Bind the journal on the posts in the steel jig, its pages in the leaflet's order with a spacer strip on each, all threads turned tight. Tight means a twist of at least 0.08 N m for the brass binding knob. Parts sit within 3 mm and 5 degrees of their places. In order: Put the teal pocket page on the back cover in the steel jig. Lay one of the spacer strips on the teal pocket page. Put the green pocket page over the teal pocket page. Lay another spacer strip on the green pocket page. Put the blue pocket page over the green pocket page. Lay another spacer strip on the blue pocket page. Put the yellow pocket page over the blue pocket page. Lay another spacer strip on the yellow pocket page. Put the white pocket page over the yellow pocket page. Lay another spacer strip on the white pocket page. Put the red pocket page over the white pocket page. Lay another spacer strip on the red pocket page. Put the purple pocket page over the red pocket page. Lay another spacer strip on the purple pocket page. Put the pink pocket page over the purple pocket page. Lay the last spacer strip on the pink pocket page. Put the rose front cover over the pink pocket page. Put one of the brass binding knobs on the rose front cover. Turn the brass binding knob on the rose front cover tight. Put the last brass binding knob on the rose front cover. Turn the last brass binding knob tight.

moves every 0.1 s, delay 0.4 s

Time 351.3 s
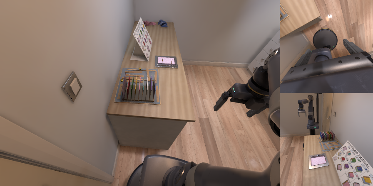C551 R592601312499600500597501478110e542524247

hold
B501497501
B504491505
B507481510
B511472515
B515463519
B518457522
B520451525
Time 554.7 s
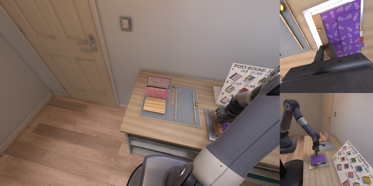C551 R622668332500600501597500478019e585543293

R500500499500500500508
hold
hold
hold
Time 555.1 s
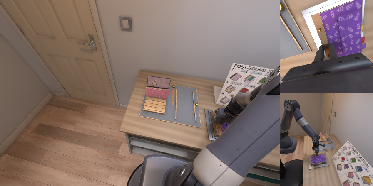C551 R622669331500600501597500478024e586543293

hold
R497477501500498500500
R494457504501496501488
R485461509504492502500
R477477514506486504500
R473486517507483505500
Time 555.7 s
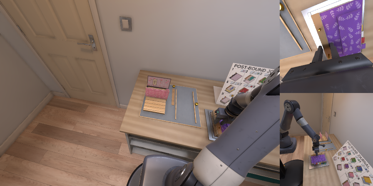C551 R621665331500600501598500479027e584541291

R473490518507484504500
R473492518507484504500
R473492517508484505500
R473492517508484505500
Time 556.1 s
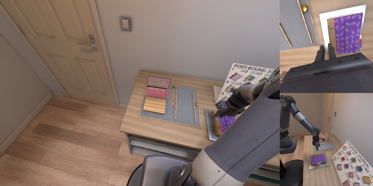C551 R613653337494599509600506497015e576536286

R473491517507483504500
R472491517507483504500
R473491516508484505500
R473492516507484505500
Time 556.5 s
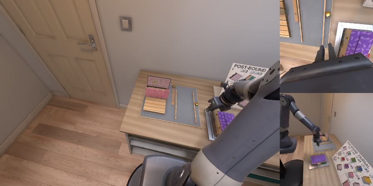C551 R601649345485597517597511523015e572534286

R473492516507484504500
R473491516507484504500
R473491516508484505500
R473492516508483505500
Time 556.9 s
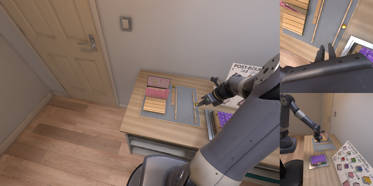C551 R590646352475594522588513545015e570534287

R473491515507484504500
R472490516507484504500
R473492515507484505500
R472493516507483505500
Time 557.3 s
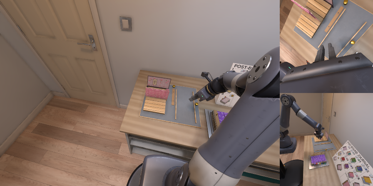C551 R577642360462589525571512569015e568534290

R470493517508483504500
R467495519508484504500
R465499520507485504500
R465504520506486504500
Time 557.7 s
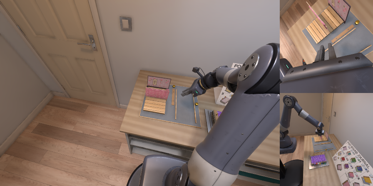C551 R564638367450584522550507586015e566536294

R467508519505489504500
R474507514504493503500
R483504509503495501500
R492502504
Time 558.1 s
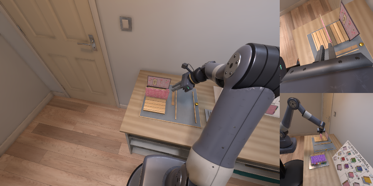C551 R549638376440578518529500596015e563540302

hold
hold
hold
hold
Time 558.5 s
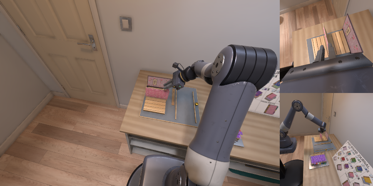C551 R541641381437576516520497598015e561543307

R501499499
hold
R501499499
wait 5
R500506500499500501500
